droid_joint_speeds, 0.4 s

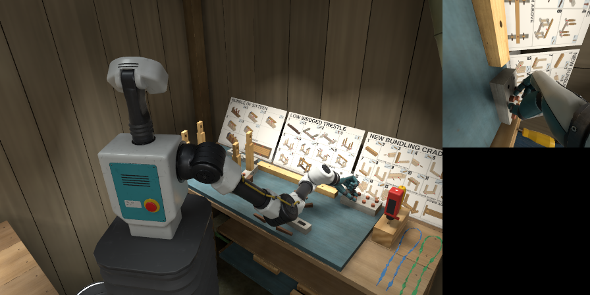R joints 17 39 60 -14 -48 6, 443 -702 74, -23 -70 -68, 95 -31 -1, 10, tips 15 29 124, 15 64 125, 7 43 75, -10 40 66, -22 39 60. Torso joints 422. Base. Camera -786 -415 960, 86 20 -47, 19 -98 -7

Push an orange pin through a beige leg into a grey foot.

[0.00, 0.00, 0.00, 0.00, 0.00, 0.00, 0.98, -0.002, 0.007, 0.000, 0.003, -0.014, 0.000, 0.000, 0.000, 0.000, 0.000, 0.000, 0.000, 0.000, 0.000, 0.000, 0.000, 0.000, 0.000, 0.000]
